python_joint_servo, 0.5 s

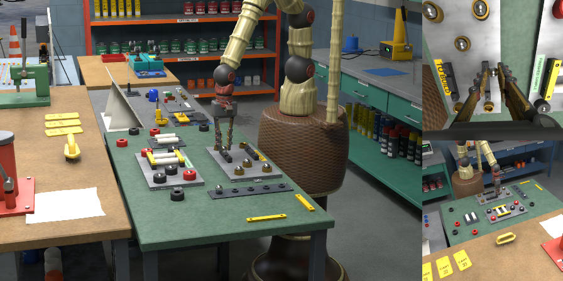R joints -25 2 39 106 0 32 118, 436 189 81, 0 0 -100, 100 -5 0, 24. Torso joints 248. Base. Camera 1176 2330 832, -29 -91 -31, -95 31 0
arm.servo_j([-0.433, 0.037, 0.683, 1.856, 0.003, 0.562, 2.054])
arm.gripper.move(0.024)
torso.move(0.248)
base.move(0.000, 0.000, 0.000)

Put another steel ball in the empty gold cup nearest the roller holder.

arm.servo_j([-0.251, -0.052, 0.708, 1.966, -0.011, 0.519, 1.884])
arm.gripper.move(0.019)
